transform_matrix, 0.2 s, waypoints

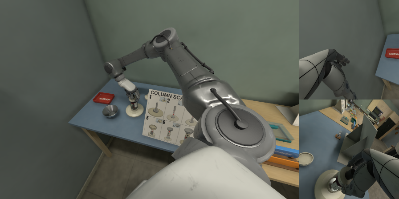R 583 -285 138, 0 1 -100, -94 -35 0, 49, tips 13 18 134, 25 83 135, 5 81 135, -11 44 65. L 643 206 473, 0 0 -100, -100 0 0, 104, tips 9 10 133, 25 -112 135, 6 -113 135, -11 -113 131. Base. Head -39 44. Camera 121 -52 612, 55 -46 -70, -64 -77 0
right matrix: 0.347 -0.938 0.001 0.583 -0.938 -0.347 0.007 -0.285 -0.007 -0.004 -1.000 0.138; gripper: 0.049; thumb: 0.013 0.018 0.134; index: 0.025 0.083 0.135; middle: 0.005 0.081 0.135; ring: -0.011 0.044 0.065
left matrix: 0.000 -1.000 -0.002 0.643 -1.000 0.000 0.000 0.206 0.000 0.002 -1.000 0.473; gripper: 0.104; thumb: 0.009 0.010 0.133; index: 0.025 -0.112 0.135; middle: 0.006 -0.113 0.135; ring: -0.011 -0.113 0.131
base: 0.000 0.000 0.000
head: -0.689 0.768

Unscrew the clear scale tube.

right matrix: 0.725 -0.689 0.001 0.582 -0.689 -0.725 0.006 -0.285 -0.003 -0.005 -1.000 0.139; gripper: 0.034; thumb: 0.018 0.066 0.116; index: 0.023 0.056 0.128; middle: 0.005 0.056 0.126; ring: -0.011 0.045 0.062
left matrix: 0.000 -1.000 -0.001 0.643 -1.000 0.000 0.000 0.206 0.000 0.001 -1.000 0.473
